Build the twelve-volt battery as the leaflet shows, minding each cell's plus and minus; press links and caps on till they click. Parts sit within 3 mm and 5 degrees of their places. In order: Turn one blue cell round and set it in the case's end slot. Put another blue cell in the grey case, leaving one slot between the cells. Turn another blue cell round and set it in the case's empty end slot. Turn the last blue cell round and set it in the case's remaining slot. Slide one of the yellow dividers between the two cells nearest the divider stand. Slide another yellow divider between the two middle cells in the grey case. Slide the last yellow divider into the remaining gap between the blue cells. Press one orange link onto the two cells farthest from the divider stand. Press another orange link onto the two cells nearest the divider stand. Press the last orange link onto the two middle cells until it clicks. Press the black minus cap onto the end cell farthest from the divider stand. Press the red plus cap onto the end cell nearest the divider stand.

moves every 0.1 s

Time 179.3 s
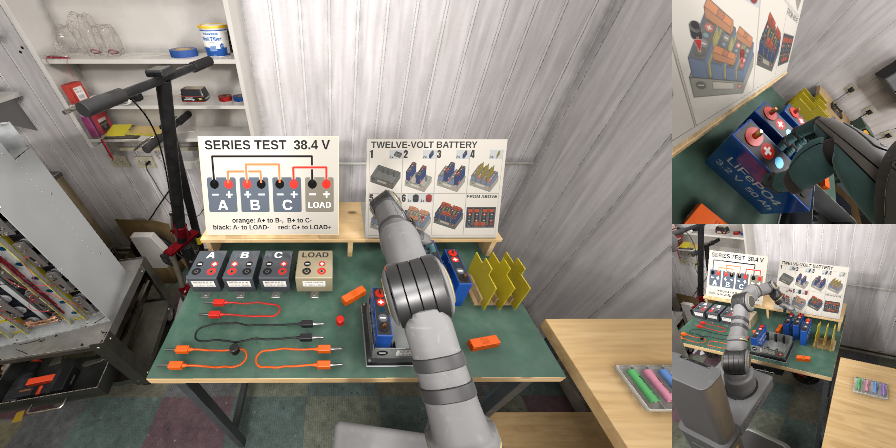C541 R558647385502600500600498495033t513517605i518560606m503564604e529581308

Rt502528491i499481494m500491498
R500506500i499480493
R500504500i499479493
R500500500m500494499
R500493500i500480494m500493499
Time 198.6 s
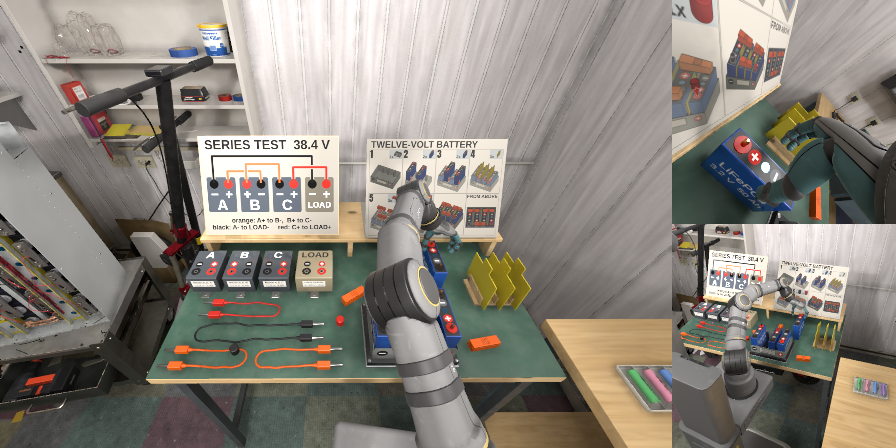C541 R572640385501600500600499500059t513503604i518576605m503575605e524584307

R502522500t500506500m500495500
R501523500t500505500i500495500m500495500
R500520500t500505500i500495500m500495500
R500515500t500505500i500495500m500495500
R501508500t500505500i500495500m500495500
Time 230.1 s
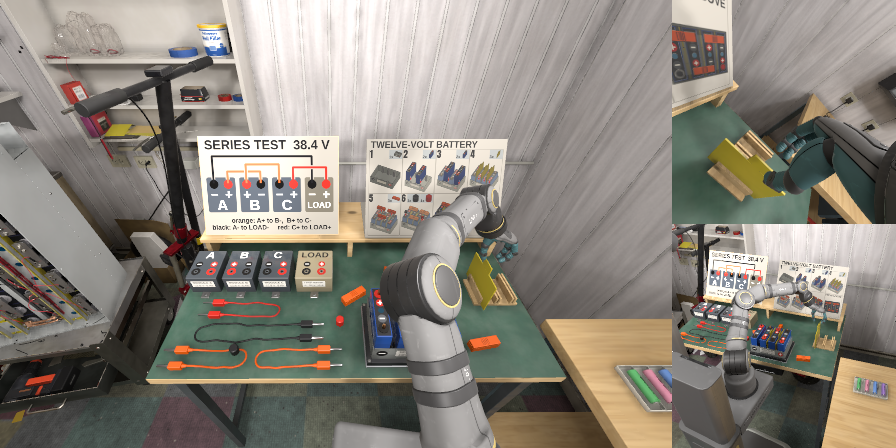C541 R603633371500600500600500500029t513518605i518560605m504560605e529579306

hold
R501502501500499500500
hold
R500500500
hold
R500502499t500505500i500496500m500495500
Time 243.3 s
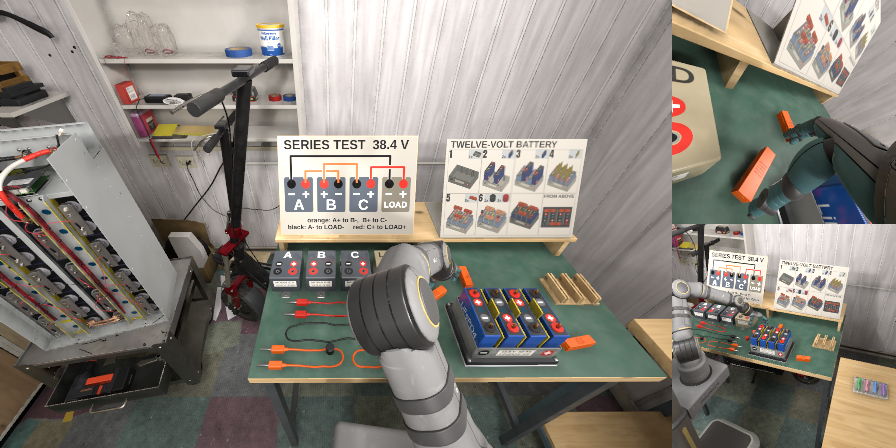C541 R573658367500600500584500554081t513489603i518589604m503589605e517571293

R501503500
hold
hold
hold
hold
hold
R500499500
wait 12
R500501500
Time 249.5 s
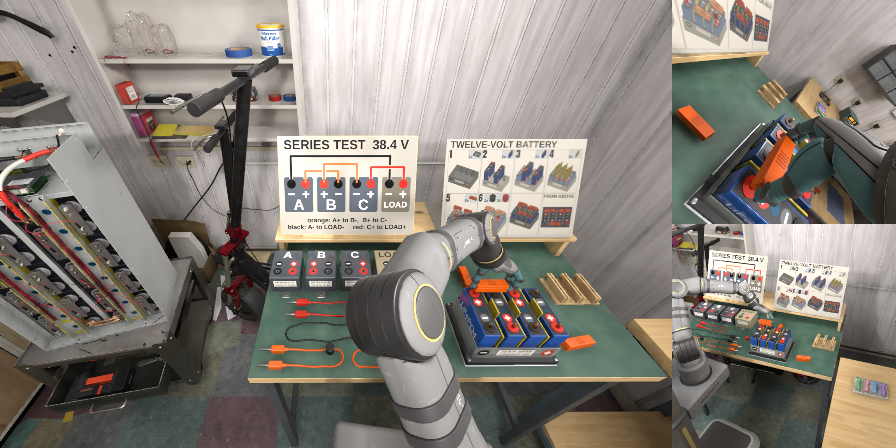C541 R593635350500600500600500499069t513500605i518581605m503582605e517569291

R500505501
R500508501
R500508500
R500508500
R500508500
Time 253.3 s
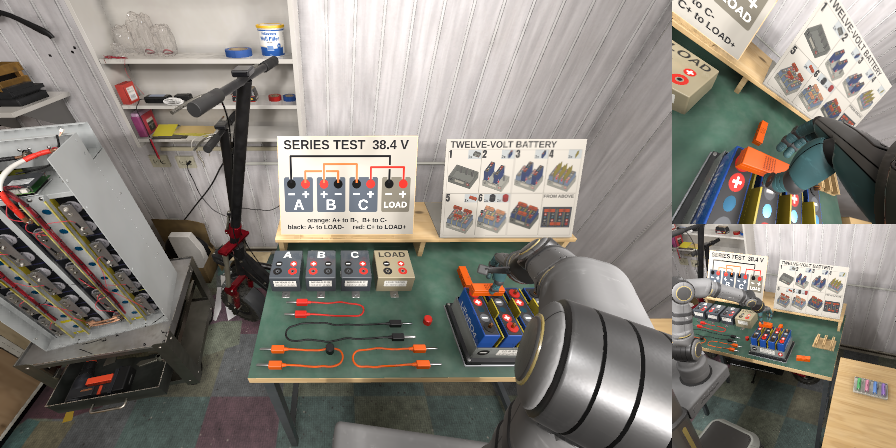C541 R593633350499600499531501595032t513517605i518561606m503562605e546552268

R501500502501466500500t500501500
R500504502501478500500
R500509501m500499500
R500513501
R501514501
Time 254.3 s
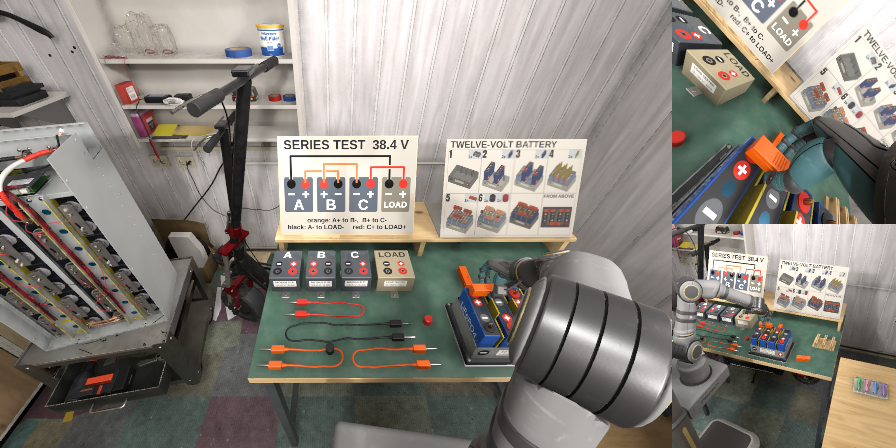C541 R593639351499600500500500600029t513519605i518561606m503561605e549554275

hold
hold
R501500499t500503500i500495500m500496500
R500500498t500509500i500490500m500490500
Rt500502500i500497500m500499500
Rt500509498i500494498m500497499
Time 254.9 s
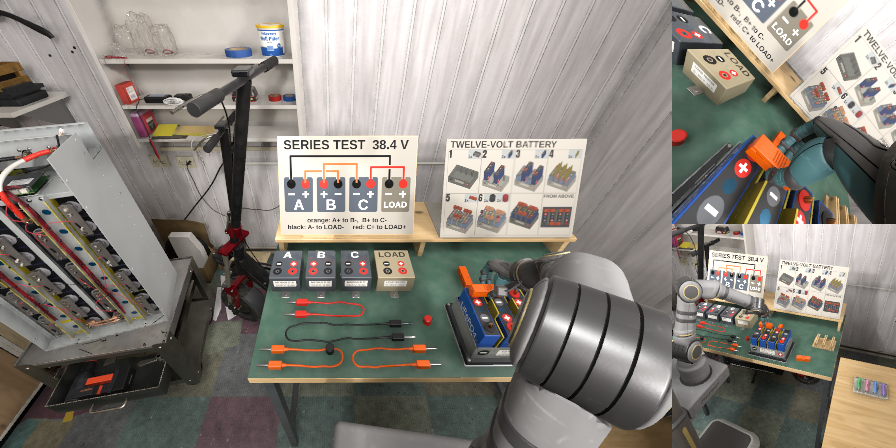C541 R593639350499600500500500600021t513523605i518556606m503556606e549554275

Rt501515495i499491497m500496498
Rt502520493i499487495m500493497
hold
Ri500487496m500493498
hold
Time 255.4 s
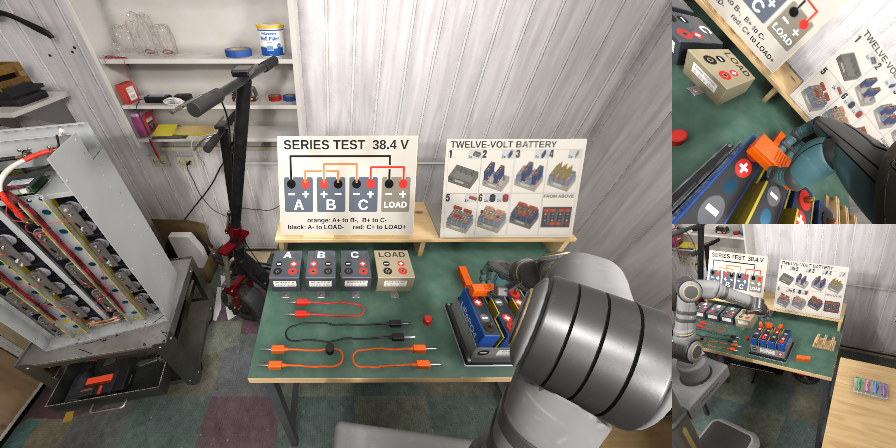C541 R593639350499600500500500600017t513526604i518555605m503555605e549554275

hold
hold
hold
R501501500t502522492i499485495m501492497
R501504500t504533483i498477490m501488495
R500508500t505536481i498475488m501487494
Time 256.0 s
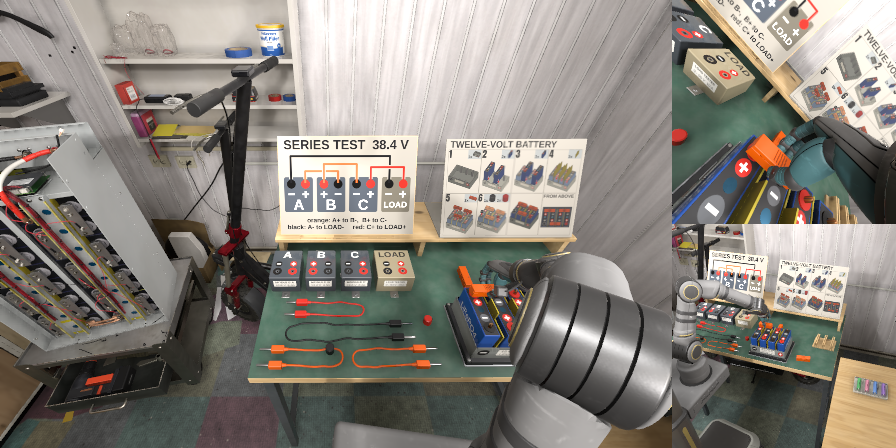C541 R593640350499600500500500600016t513526604i519554605m504555605e549554275

R500511500t505537480i497474488m500486494
R499514500
R500517500
R500516500
hold
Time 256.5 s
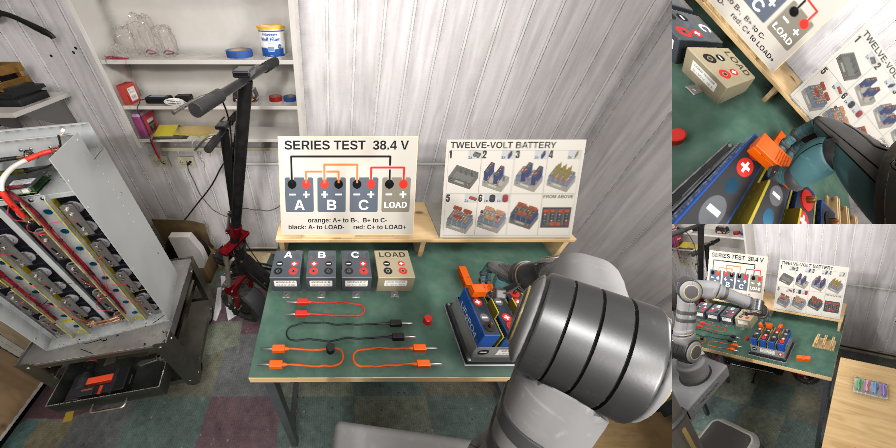C540 R594641351500600502501498600015t512526604i518554605m503555604e550555277

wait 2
R501511500t504531485i499479491m501489496
R501507500t503525490i499484494m501492497
R500504500t502517494i498489496m501494498
R499501500t501513496i497492498m500496499
R500501500t501510498i499494499m500497500
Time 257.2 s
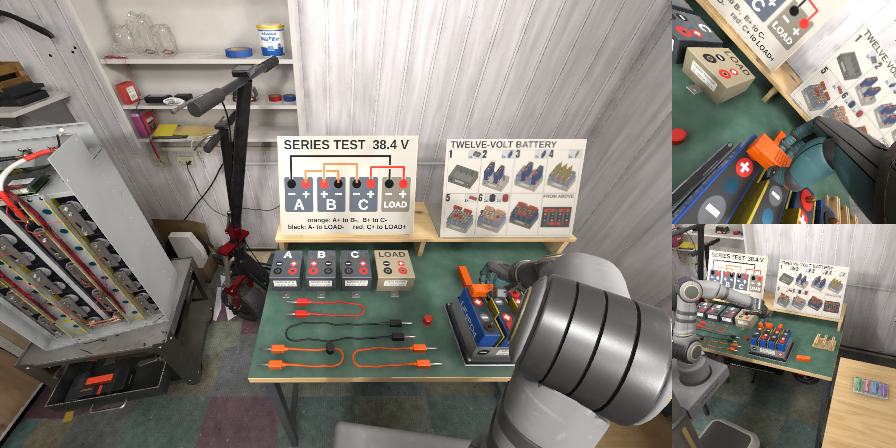C541 R593640351499600501501499600017t512525604i518554605m504555604e550554276

Rt501508498i500495499
R500498500t501507499i499495499m500497500
R500496500t501506499i499496499
R500495500t501505499m500498499
Rt501505499i500497499
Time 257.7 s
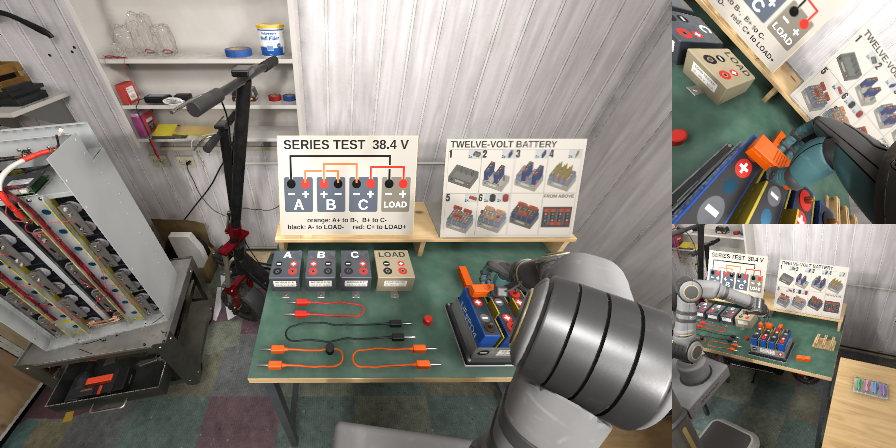C541 R593639350499600500500500600019t512524605i518555605m504556606e549554275

Rt501504499
Rt500504499
hold
hold
R501495500t500502500i500499500m500499500
R501490500t501500500i500501500m500501500
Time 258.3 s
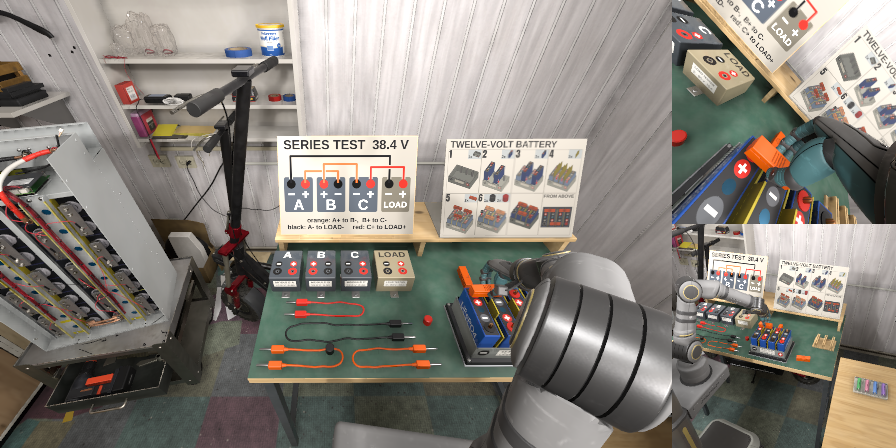C541 R593638350499600500500500600020t512523605i518555606m504556605e549554274

R501481503500503500500t500499500
R502475507500507500500t500498500i500502500m500502500
R504477519500518500500t500496500i500503500m500503500
R507485531499529500500t500491500i500508500m500508500
R508493538500537500500t500487500i500513500m500513500
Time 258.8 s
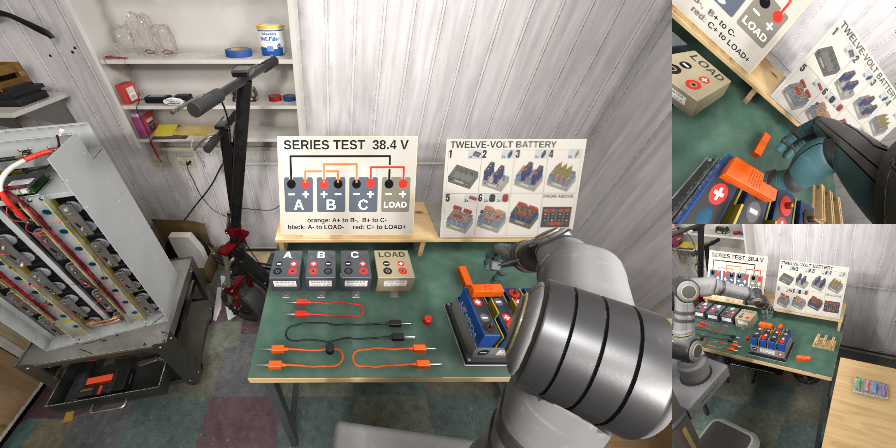C541 R595630357499600499522501598031t513518605i518561606m504561605e547554274

R509498540500541500500i500510500m500510500
R509501537501543499500e465522544
R508502535500543499500
R507505533500543498500
R507510531500543499500
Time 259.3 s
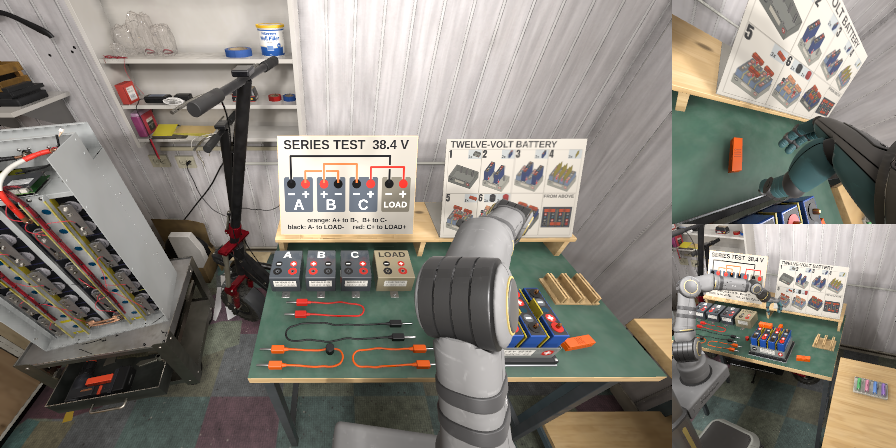C541 R598631371499600499574501567048t513509605i518569606m503570606e534563291

R506517528501543499500
R506524525501544499500
R505531521501543499500
R505538518500542499500
R504547513500534500500
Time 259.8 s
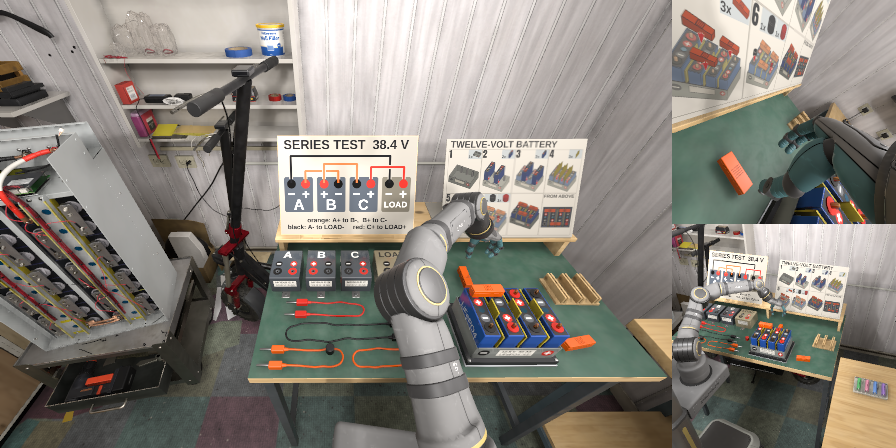C541 R601642381500600500599500512048t513509605i518569606m503570606e528587310

R503553509500525500500
R502547505
R502536503501506500500
R501520501
hold
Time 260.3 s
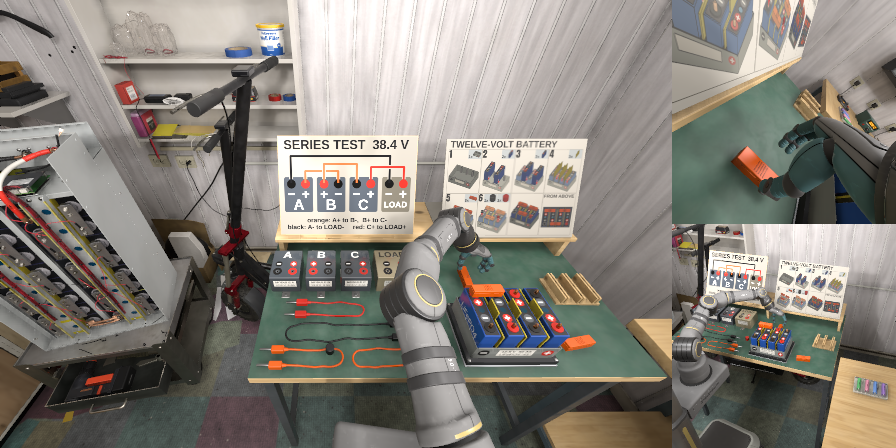C541 R601659383500600500600500495048t513509605i518569606m503570606e533601316

R500502500
hold
hold
R501507500t500504500i500495500m500495500
R500515501
R500522501i500495500m500495500
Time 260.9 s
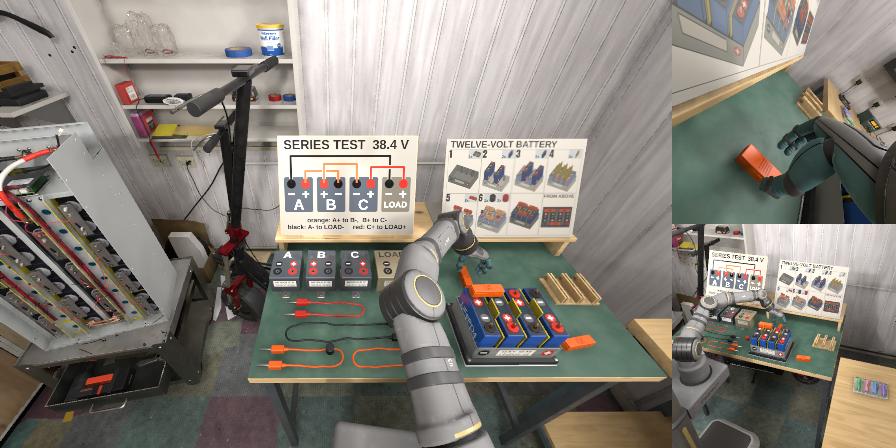C541 R601662383500600500600500495041t513512605i518565606m504566606e532602316

R500524501t500504500i500494500m500494500
R500520500t500505500i500494500m500494500
R501516499i500494500m500494500
R501509499t500505500i500494500m500494500
Rt500505500i500494500m500494500
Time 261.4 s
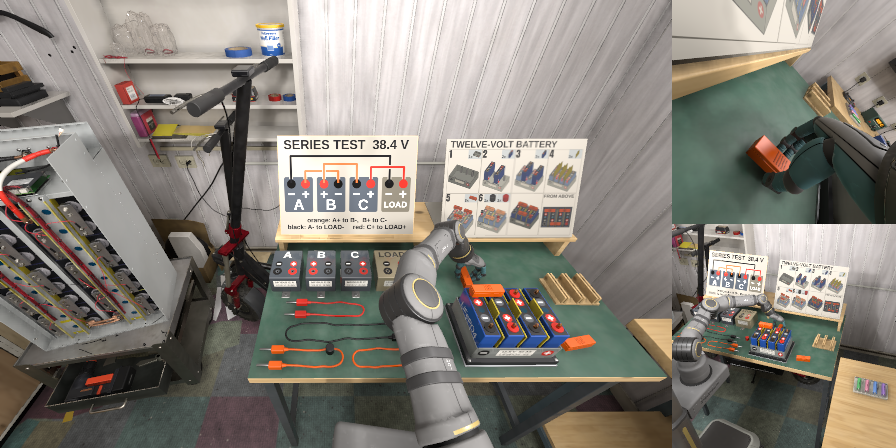C541 R601669383500600500600500495027t513517605i518557606m504557606e533606317

Rt500506500i500494500m500494500
R500500500t500506500i500494500m500494500
Rt500506500i500494500m500494500
Rt500503499i500498499m500499499
Rt501511497i499494497m500497498
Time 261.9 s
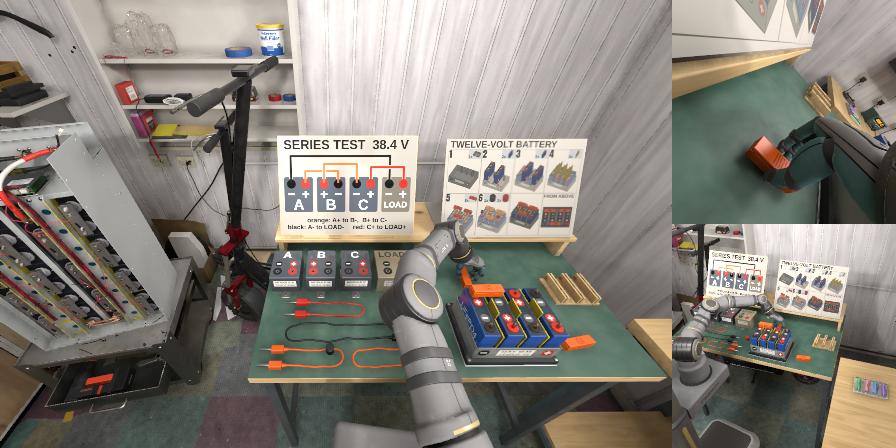C541 R601669383500600500600500495019t513520605i518552606m504552606e533606317

Rt501519494i499489496m500495497
Rt502523492i499486495m500493497
Rt502521493
R501495500t502521493i499485495m500492497e499501500
R501486500e499497500
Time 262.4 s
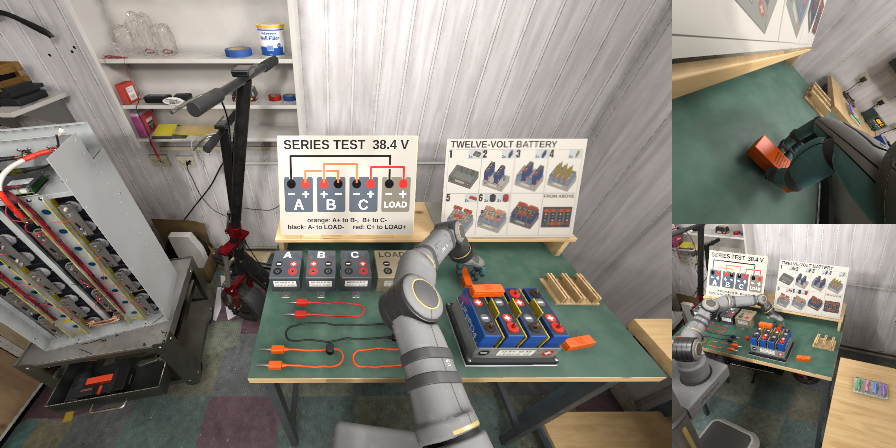C541 R601668383500600500600500495017t513523605i517552606m503552605e533606317

R501473499500497500500
R501458498500492500500
R503448495500482500500
R505444492500472501500
R506447488500463500500
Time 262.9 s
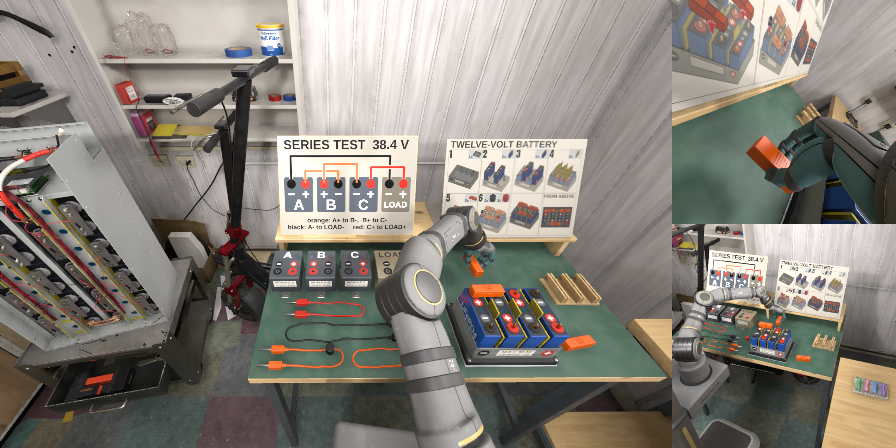C541 R602650382500600500598500517017t513523605i517552606m503552605e530594314

R508452485500459500500
R510459481500457500500
R512465477499457500500
R515472473499456500500
R517479469500456500500e547457455
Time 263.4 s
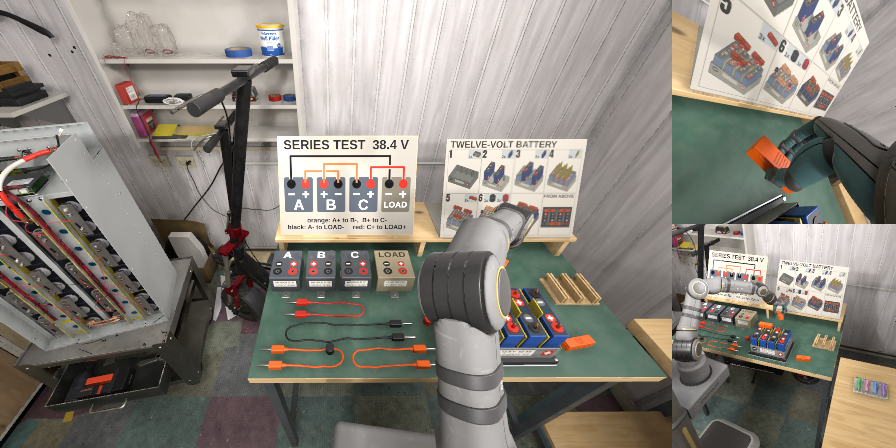C541 R606635373499600499570501571017t513523605i517552606m503552605e538569298

R519486465500456500500
R520492462500456500500
R522495459500457499500
R523497457501459500500t501521493i500485494m501493497
R521501461501466500500
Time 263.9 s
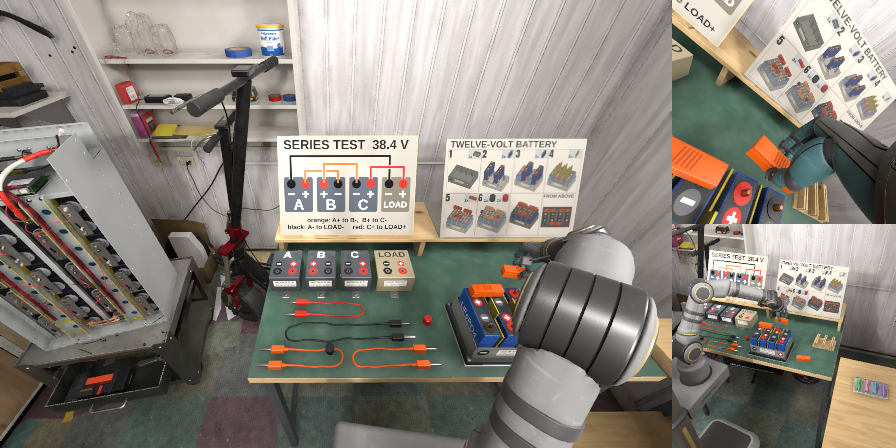C541 R615632357500600500517500599017t513523605i518551606m503552605e556559283

R517507469500476500500
R511509481500486500500
R505507490
hold
R500501499
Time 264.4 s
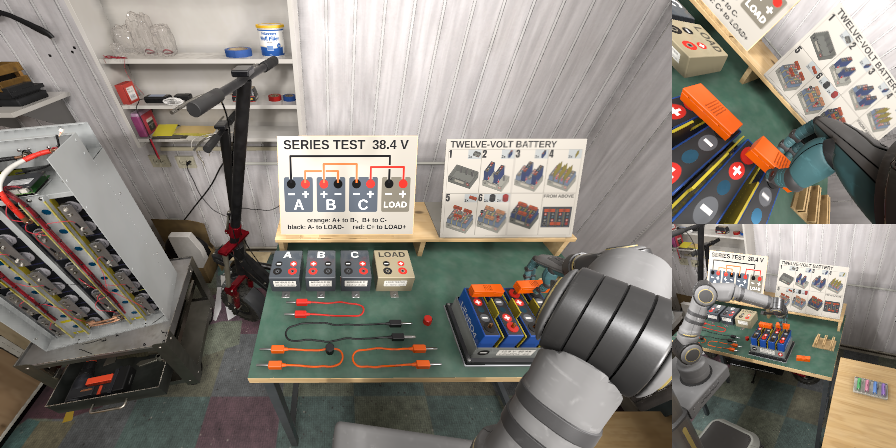C541 R618635350500600500500500600017t512522605i518551606m503552605e562560282

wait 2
R500502502499501500500
R499504504499502500500
R499507504
R500508503
R500509501500501500500
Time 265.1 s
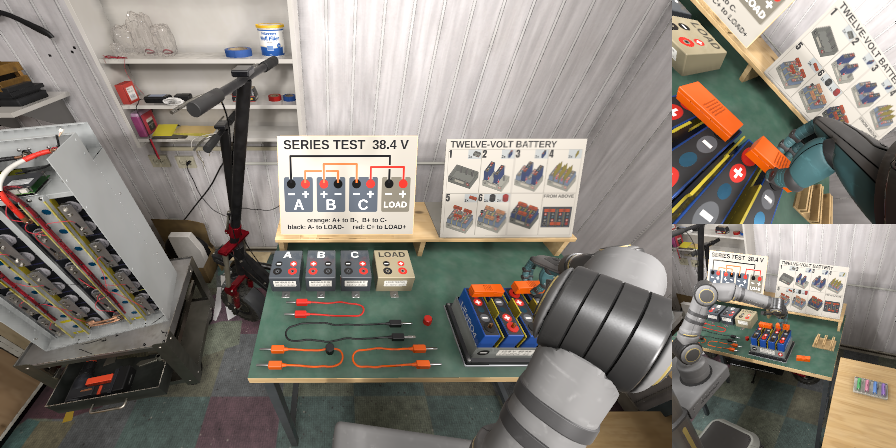C541 R618637351500600499502501600017t512522605i518551606m503552605e562560283

R500509500
R500507500
hold
hold
hold
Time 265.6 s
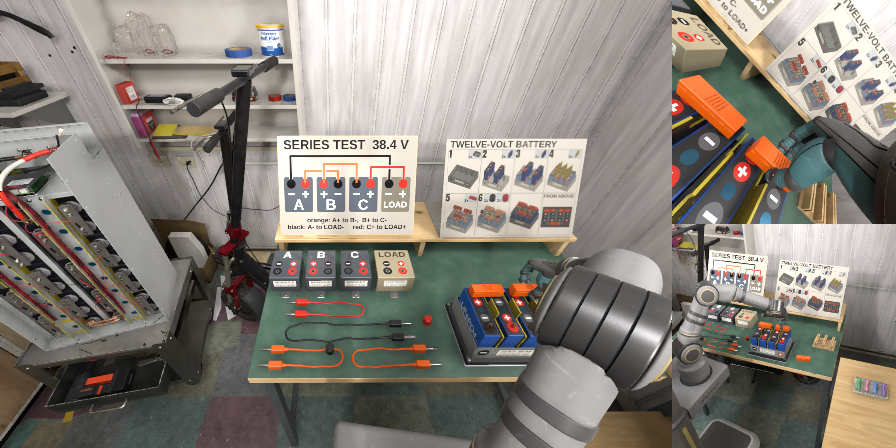C541 R618639351500600499502501600017t512522605i518551606m504552605e562561283

hold
R500502500t504531486i498480490m500489495
R500504500t505539480i498474487m501486494
R500507500t506539479i497474486m501486493
R500510500t506540479m501485493
R500513500i497474486
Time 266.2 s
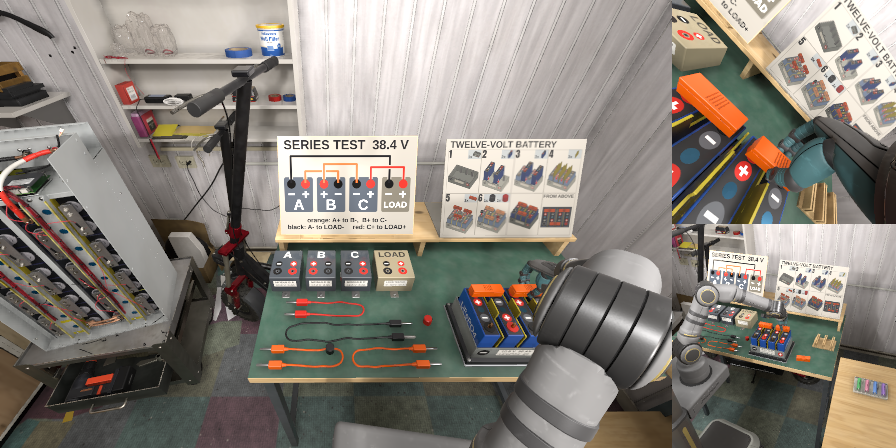C541 R618640351500600500503500600016t512523604i519550605m505552605e563561284

R500516500
R500516500
hold
hold
hold
R500510500t505535484i498478490m498488495
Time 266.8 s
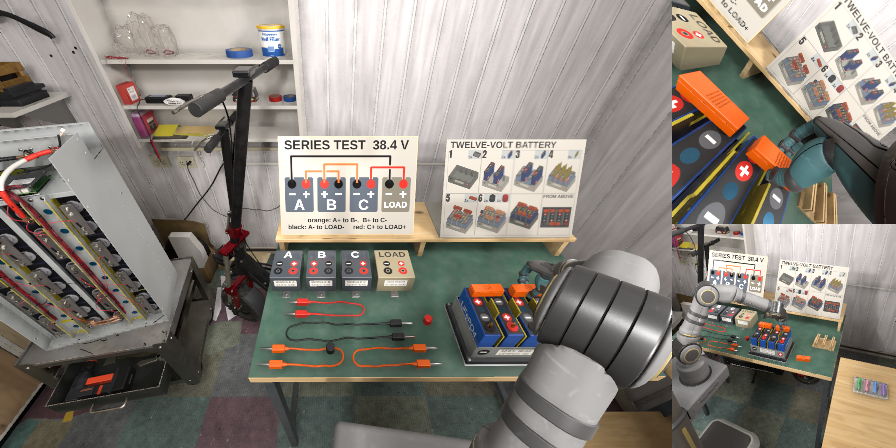C540 R619641352501600500503500600015t512523604i518550605m506551605e563561285

R500506500t503528489i498483493m498491497
R501503500t502520494i499487496m498493498
R501501500t502516496i500490497m500495499
Rt502513497i501492498
R501501500t502511498i499493498m500496499
R501498499t502510498i499494498
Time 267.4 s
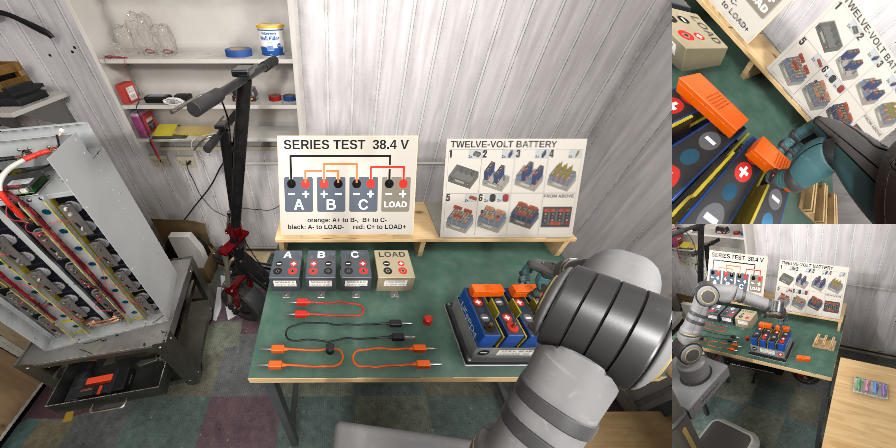C541 R618640351500600500502500600017t512521605i518551606m504552606e563561283

R501495499t501509498i499495498m500497499
R501495499t501508499
Ri499495499
Rt501507499
Ri500495499
Rt501506498
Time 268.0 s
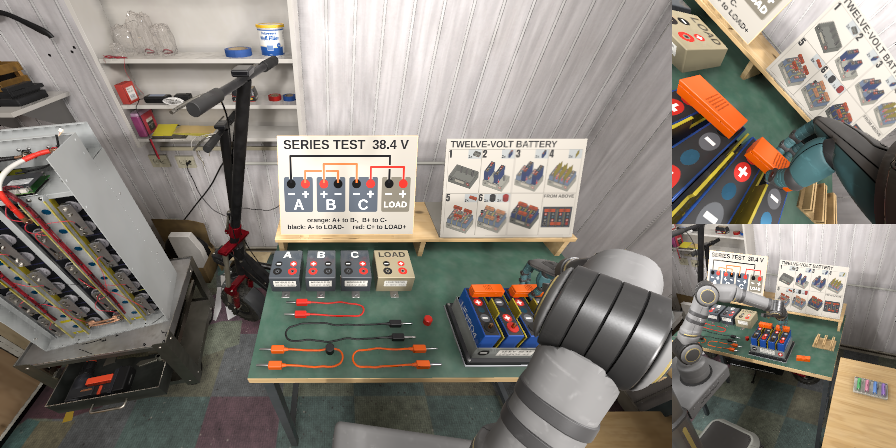C541 R618639351500600499502501600019t512521605i518552606m503553606e562561283

hold
R501496500t500503499i499498499m500498499
R501492500t500500501i499500500m499500500
R504487498t500499500i499501500m500501500
R508481495500499500500t500499500i500502500m500502500
R518480489500498501500t500498500i500502500m501502500
